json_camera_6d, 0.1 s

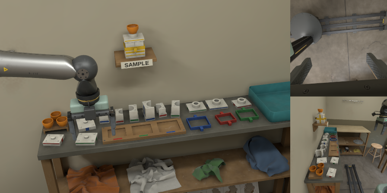R -160 116 1094, 6 87 49, 99 -11 9, 110. Base. Camera 936, -6 -87 -49
{"arm": {"position": [-0.160, 0.116, 1.094], "rotation": [-0.137, -0.477, 0.868, 0.989, -0.115, 0.093], "gripper": 0.110}, "base": [0.000, 0.000, 0.000]}

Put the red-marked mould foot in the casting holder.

{"arm": {"position": [-0.160, 0.116, 1.094], "rotation": [-0.137, -0.477, 0.868, 0.989, -0.115, 0.093], "gripper": 0.104}, "base": [0.000, 0.000, 0.000]}
